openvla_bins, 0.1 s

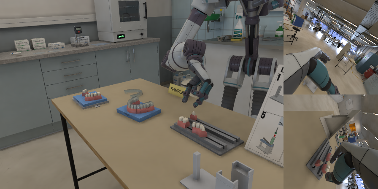R 202 25 923, -50 86 -6, 54 26 -80, 22, tips 22 28 153, 22 88 155, 9 54 93. L 322 -246 587, -88 36 32, 22 -30 93, 119, tips 21 13 152, 30 -130 154, 6 -130 154. Camera 449, -6 -94 -34

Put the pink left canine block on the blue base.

131 133 128 128 127 127 48 128 128 128 128 128 128 128 128 128 128 128 128 128 128 128 255 128 128 128 128 128 128 128 128 128
